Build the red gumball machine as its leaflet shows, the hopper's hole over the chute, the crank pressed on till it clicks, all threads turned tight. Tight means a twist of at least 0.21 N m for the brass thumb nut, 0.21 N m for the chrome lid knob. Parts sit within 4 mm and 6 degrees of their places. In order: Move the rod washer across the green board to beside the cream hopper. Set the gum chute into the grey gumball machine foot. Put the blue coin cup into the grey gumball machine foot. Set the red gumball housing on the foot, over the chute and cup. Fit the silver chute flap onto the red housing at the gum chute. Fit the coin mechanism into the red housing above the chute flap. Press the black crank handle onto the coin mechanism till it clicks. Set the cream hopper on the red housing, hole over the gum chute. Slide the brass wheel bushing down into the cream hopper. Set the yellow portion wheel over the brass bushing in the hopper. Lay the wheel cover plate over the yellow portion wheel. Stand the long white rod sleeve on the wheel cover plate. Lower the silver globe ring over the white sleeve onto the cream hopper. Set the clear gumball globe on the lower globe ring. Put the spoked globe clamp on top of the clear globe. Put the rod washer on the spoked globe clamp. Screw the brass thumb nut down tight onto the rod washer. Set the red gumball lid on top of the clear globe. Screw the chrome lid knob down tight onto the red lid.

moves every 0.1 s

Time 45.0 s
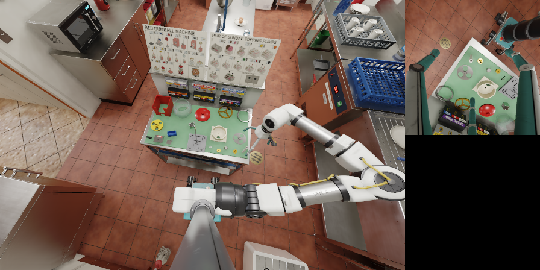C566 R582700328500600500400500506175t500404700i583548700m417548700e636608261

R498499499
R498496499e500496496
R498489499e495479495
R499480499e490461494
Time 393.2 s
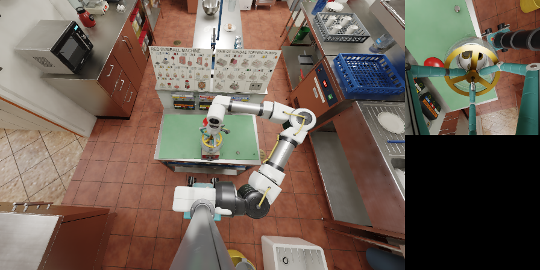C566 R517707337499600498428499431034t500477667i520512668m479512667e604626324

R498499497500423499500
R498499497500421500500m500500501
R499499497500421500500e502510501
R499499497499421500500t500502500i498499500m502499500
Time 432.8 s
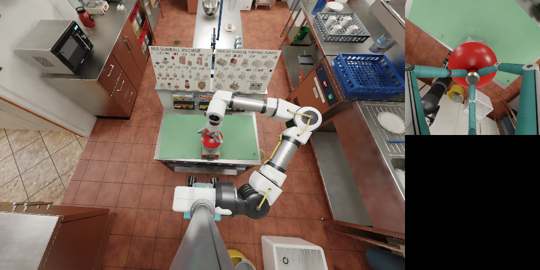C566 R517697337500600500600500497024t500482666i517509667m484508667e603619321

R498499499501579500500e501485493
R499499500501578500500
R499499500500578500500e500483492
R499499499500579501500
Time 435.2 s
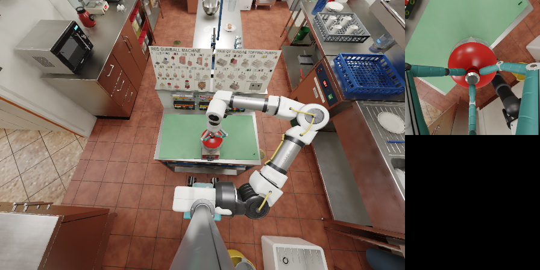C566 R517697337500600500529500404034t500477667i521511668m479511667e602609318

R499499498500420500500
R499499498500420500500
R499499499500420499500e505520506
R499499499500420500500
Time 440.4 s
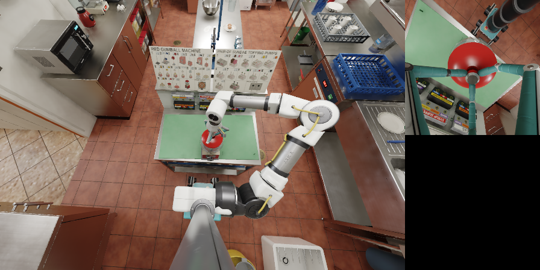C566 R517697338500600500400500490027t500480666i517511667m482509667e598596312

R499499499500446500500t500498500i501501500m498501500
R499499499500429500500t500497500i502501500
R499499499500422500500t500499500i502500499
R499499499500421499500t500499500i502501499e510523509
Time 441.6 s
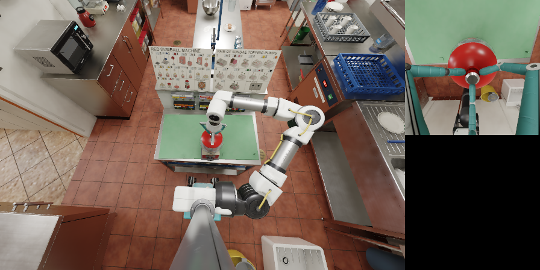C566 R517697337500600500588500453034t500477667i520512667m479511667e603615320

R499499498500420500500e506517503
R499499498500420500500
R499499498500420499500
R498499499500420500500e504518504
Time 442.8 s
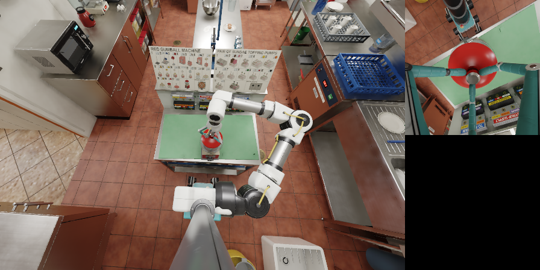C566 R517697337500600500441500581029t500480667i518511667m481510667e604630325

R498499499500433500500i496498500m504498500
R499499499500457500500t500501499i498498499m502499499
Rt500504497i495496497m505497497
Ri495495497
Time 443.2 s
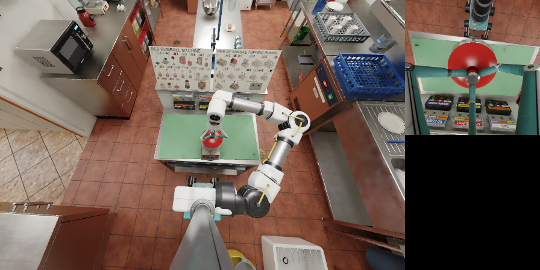C566 R517697337500600500410500544025t500482666i516511667m484509667e604633325

hold
hold
R498499499500524500500t500505498i494494496m507497497e503495497
R498499499500549500500t500509495i489491493m512494494
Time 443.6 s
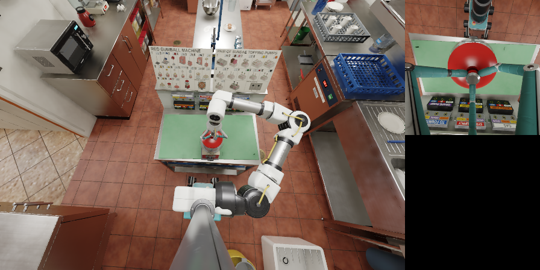C566 R517697337500600500416500554024t500482666i517510667m484510666e604633325

R498499499501569500500t500512493i485490491m515491492
R498499499501576500500i484491491e503488495
R499498499501577500500t500512493
R499498499500578500500
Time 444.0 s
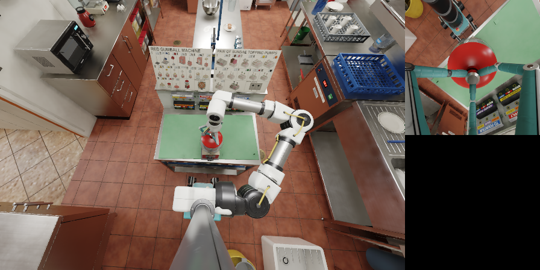C566 R517697337500600500472500596024t500483666i517509666m485509666e604629324

R499499499500578501500m513491492e505488493
R499499499500579501500
R499499499500579500500
R499499499500579500500e503485493
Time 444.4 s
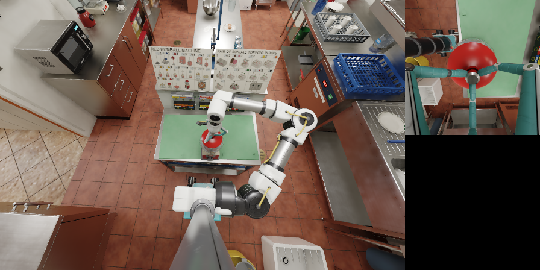C566 R517697338500600500565500576024t500482666i517509666m485509666e604625323

R499498499500579500500
R499498499500579500500
R499499499500579501500i483492491m513491492
R499499499500578501500e503485492
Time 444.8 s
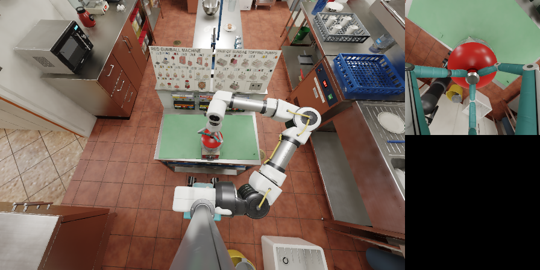C566 R517697337500600500600500498024t500482666i516509666m484509666e604620322

R500499498500578501500
R499498498500578500500
R499499498500579500500e499483492
R499499498500577500500
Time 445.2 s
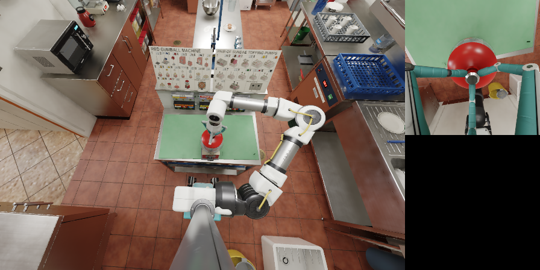C566 R517697337500600500563500422024t500482666i516509666m484508666e603615319

R499499498501568500500
R499498498501556500500
R499498498501548500500
R499499498500544501500e500489494
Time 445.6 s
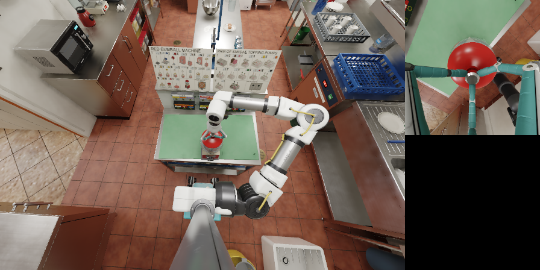C566 R517697337501600501503501400024t500482666i516509667m484508666e602610318

R499499498500542501500
R499499498500542500500
R499498498501541500500
R499498498500542500500
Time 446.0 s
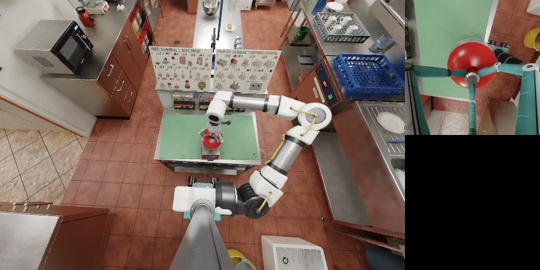C566 R517698337500600500458500409024t500482666i516509667m484509666e601606316

R498498498501542500500
R499498498501542500500e497488493
R499498498501542500500
R498498498500542500500t500512494i483493490m514490491
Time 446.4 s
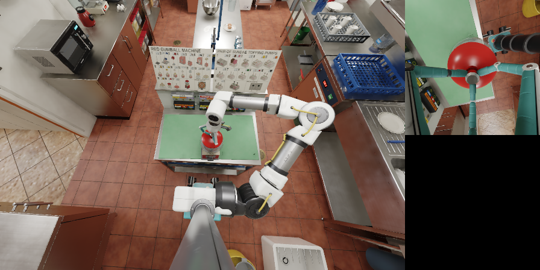C566 R517697337500600500421501438024t500482666i517508667m485510666e600602315

R499499498500542500500
R499499498500542500500
R498498498501542500500m512488491e496487493
R498498498501540500500
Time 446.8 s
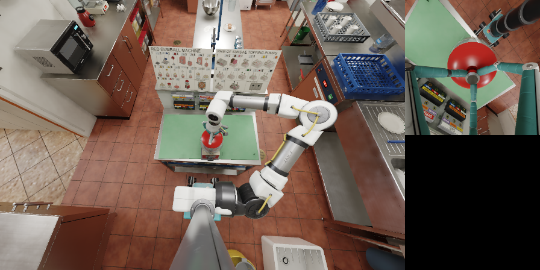C566 R517697337500600500402500480024t500482666i518507666m486511666e598599313

R498498498501529500500i481496490m511486492
hold
R498499498500499500500
Ri480497490m510485492
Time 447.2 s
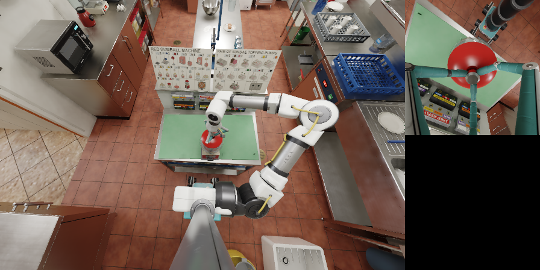C566 R517698337500600500400500496023t500482666i518507666m486511666e597596312

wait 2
Ri480498489
Rt500510495i484495491m511489493
Rt500505498i491499496m504494497
Rt500499500i500499500m500500501
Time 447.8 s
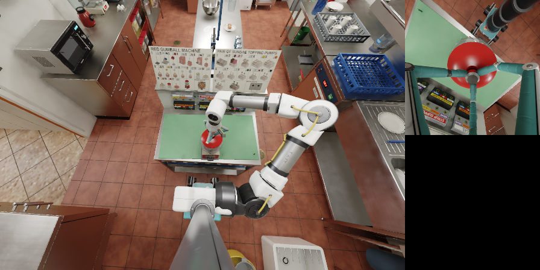C566 R517697338500600500400500493024t500482666i517507666m486510666e597597313

Ri501500500m499500500
Rt500499500i501501500m498501500
Rt500499500i502502500
R499499499t500497500i503502500m497502500
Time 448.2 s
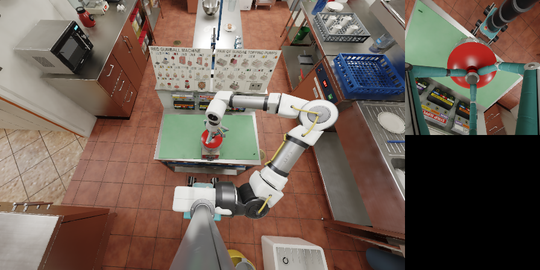C566 R517697338500600500400500493029t500479666i520509667m483512666e597597313

Rt500494500i504504500m494502500
Rt500494501m495501501
Rt500497501i501503501
Rm499500501
R499487499m499500500
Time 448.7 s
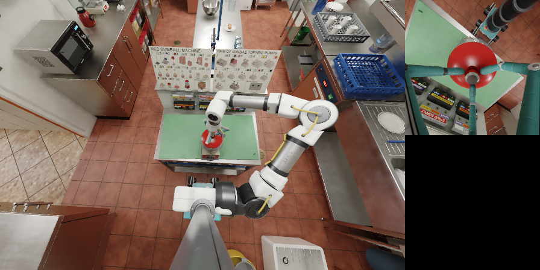C566 R517697338500600500400500493040t500473667i523513668m478513667e597597313

R498470498
R499459496
R500458491
R503466481
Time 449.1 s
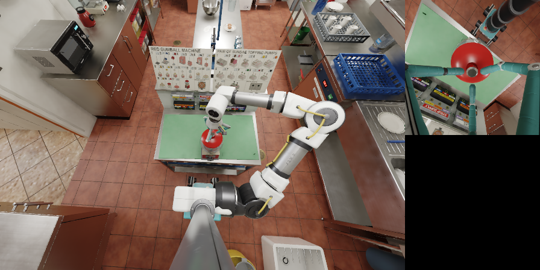C566 R517687337500600500400500493040t500473667i523513668m477513667e598594309

R507475470t500499500i501501500m499501500
R511482458t500493508i506504508m494503508
R514487448t500488523i511506523m489506523e524493470
R515488443t500485529i512507529m488507529
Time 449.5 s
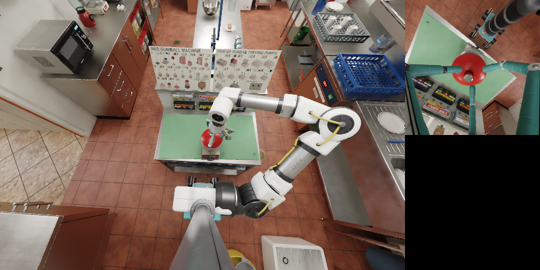C566 R520680326500600501400500493056t500465679i530517679m470517679e604591301

R515489442t500493520
R511491454t500497509i503502509m497502509
R507495473
R502498488t500499500
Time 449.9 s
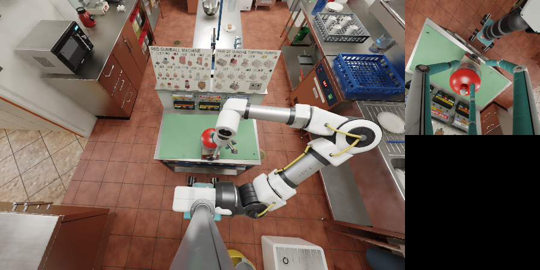C566 R525678311500600501400500493075t500457700i538522700m462522699e610589294

hold
hold
hold
hold
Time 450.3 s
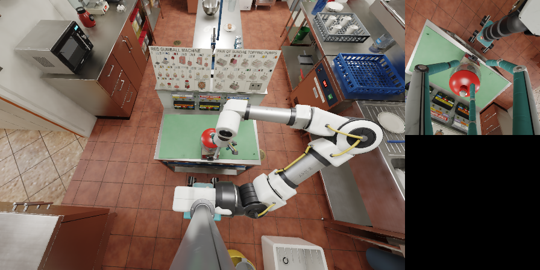C566 R525678310500600500400500493076t500456699i538522700m461522699e610589293

hold
hold
hold
hold
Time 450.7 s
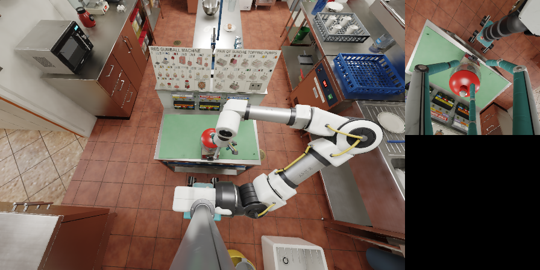C566 R525678310500600500400500493076t500456699i538522700m461522699e610589293

hold
hold
hold
hold
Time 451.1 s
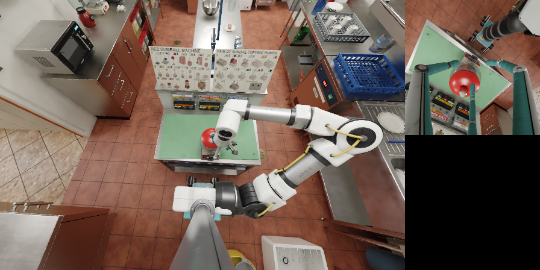C566 R525678310500600500400500493076t500456699i538522700m461522699e610589293

done
